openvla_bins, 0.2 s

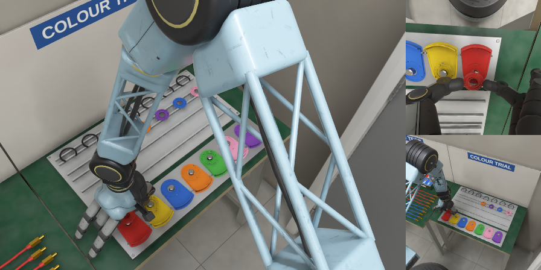R -195 205 975, -8 59 81, -72 52 -46, 37, tips 0 -31 158, 30 120 161, 0 29 160, -30 118 162. Camera 951, 6 -58 -81

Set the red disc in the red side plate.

129 134 128 128 128 128 57 128 128 128 128 128 128 128 128 128 128 128 128
